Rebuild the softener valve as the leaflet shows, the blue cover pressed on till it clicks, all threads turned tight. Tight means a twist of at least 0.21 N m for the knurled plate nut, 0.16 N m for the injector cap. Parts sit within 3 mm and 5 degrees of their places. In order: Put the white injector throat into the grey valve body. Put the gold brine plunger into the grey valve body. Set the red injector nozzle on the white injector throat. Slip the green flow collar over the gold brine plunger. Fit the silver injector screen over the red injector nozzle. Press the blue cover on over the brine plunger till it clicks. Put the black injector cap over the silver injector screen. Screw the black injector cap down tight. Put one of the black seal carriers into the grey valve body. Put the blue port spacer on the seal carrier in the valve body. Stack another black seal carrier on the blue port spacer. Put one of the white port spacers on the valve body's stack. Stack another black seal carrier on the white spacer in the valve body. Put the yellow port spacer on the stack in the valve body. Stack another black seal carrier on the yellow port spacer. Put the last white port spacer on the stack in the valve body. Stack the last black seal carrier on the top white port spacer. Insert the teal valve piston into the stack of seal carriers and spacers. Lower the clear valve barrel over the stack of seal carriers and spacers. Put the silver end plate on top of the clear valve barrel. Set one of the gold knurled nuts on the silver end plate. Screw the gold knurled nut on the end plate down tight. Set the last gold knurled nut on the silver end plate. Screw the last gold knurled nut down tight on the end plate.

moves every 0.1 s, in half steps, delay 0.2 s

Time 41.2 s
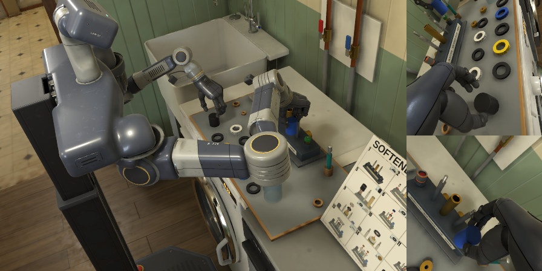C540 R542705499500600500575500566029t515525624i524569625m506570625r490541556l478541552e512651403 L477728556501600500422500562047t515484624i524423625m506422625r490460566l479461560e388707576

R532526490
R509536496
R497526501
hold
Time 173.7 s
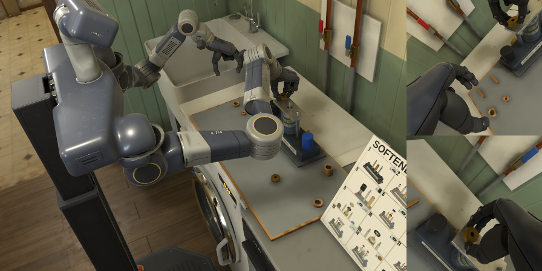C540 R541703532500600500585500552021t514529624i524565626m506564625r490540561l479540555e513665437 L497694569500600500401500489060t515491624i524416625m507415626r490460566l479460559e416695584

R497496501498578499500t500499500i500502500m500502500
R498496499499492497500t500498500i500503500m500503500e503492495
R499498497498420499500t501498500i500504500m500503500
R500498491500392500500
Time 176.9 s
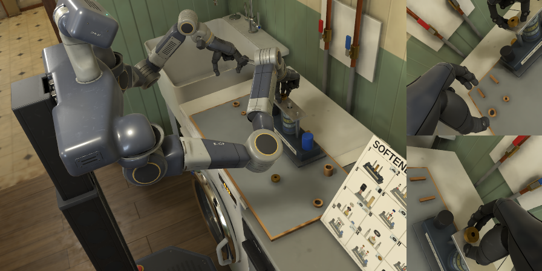C540 R540703532501600499549501587030t514524624i524570626m506569625r491540563l479540557e511677437 L497694569500600500401500489060t515491624i524416625m507415626r490460566l479460559e416695584

R500500496500402500500
R498498499501440498500t501504500m500495500
R496500498500514500500t500501500m500499499e504498488
R496500495500572500500t500507498i499495498m500498498r499500498l500500499e507524456
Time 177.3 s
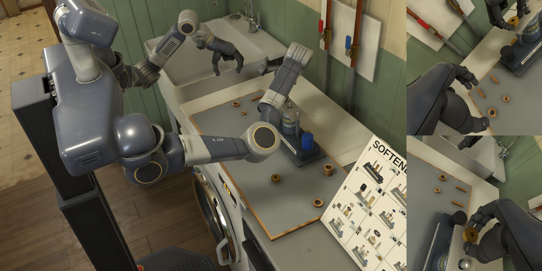C540 R541703532500600500482500598023t515527624i524567626m506566626r491540566l479539559e510674443 L497694569500600500401500489060t515491624i524416625m507415626r490460566l479460559e416695584

R497498494503594499500t501512497i499495498m500497498r500500497l501500497
R497498496503598499500t503511497m500495498
R498498499500598500500i499494498r500500497l501501497
R498498499500600500500r500500497l501501497
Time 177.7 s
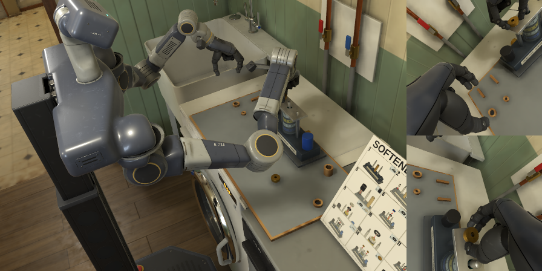C540 R541703532500600500532500595021t513529624i524566625m506566625r490540564l479539558e511677437 L497694569500600500401500489060t515491624i524416625m507415626r490460566l479460559e416695584

R497498501500604500500
R497496501500608500500r500500497l500500498
R498496499500612500500e475468588
R498498499501612498500r500500497l500500498
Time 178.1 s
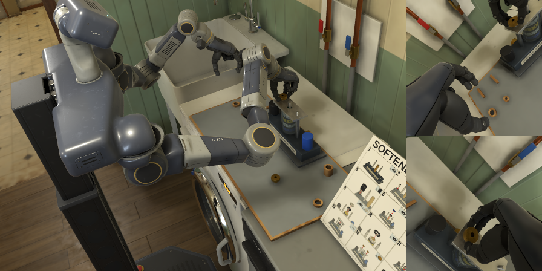C540 R541703532499600500588501547021t514528624i524565625m507565625r491540561l479540554e510676442 L497694569500600500401500489060t515491624i524416625m507415626r490460566l479460559e416695584

R498496499499584497500
R496496498498538499500
Rt504511497i499495499r499501499l500501499
hold
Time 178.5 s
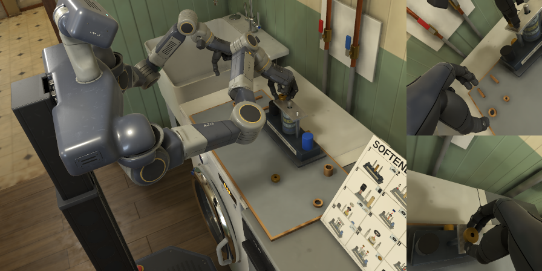C540 R541703532501600500598499481021t513528624i524565625m507565625r491540558l479540552e504670459 L497694569500600500401500489060t515491624i524416625m507415626r490460566l479460559e416695584

Rt504508498i499496499m499497499
R498496499500472500500t501504499i499498499m500499499
R501498498500428500500t499500500i500499500m501500500r501499500l500499500e532514433
R499498497502398501500t499498500i500501500m501502500
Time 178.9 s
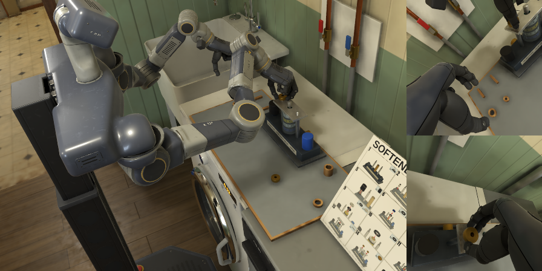C540 R540703532500600500598500483022t515528624i524566625m506565625r490541557l479541552e503670461 L497694569500600500401500489060t515491624i524416625m507415626r490460566l479460559e416695584

R498498495501390503500t499498500i501503500m500503500
R497498496500392500500t499498500
R496498498500394500500e512510441
R499498497500400500500t500499500i500501500m500501500r500500502l501500502
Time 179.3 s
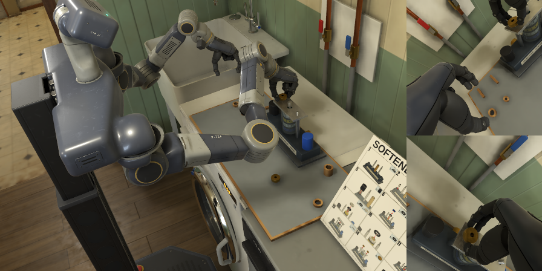C540 R541703532500600500585501553027t514526624i524568625m507568625r491540557l478540552e510675444 L497694569500600500401500489060t515491624i524416625m507415626r490460566l479460559e416695584

R502498496502404501500t501499500i499501500r499500503l501499503e503498486
R500500496502406501500t501504500i499496500m500497500r499501508l500499508
R500500496500406500500m500496500
R499500497500406500500t501504500i500495500r500501505
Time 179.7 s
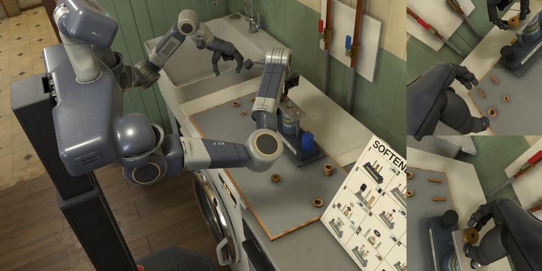C540 R541703532500600500526500597029t514525624i524569625m506569625r490539560l479539554e512676436 L497694569500600500401500489060t515491624i524416625m507415626r490460566l479460559e416695584

R496500498500460500500t501500500i500499500m500501500
R496498498501538498500t501504499i499497499m500499500l501500499
R497500494501584498500t501509498i499496499m500497499r500500497l501500497
R494498495501596498500i499497499m500497499e492546480
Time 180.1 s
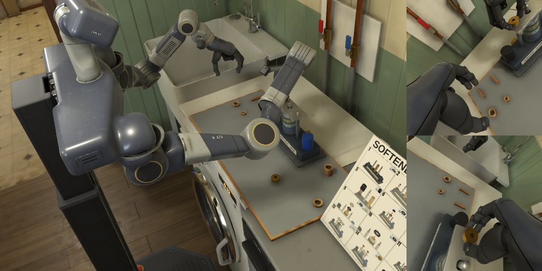C540 R541703532500600499486501599024t515526624i524566625m506566625r490540566l478539560e510673444 L497694569500600500401500489060t515491624i524416625m507415626r490460566l479460559e416695584

R495498497500600500500t502508498i499495499m500497499r500500497l501500497e480552517
R497498501500606500500t503508498i499493498m500495498r500500497l501501497
R497498501500608500500r500500497
R497498501499608497500t503510498i499493498r500500497l500500498
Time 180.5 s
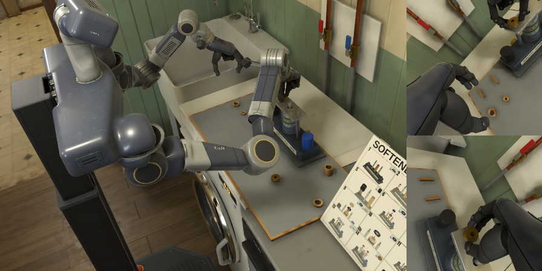C540 R541703531499600500555501584022t513529624i524567625m506566625r490540563l479539556e509682439 L497694569500600500401500489060t515491624i524416625m507415626r490460566l479460559e416695584

R497498501499610497500t502507498i500496499m500497499l500500499
R497498501498612499500t501502500i500499500m500499500r500500501l500500501
R497496501498592499500t500499500i500501500m500501500
R498498499499510497500t500498500i500503500m500503500e499490511
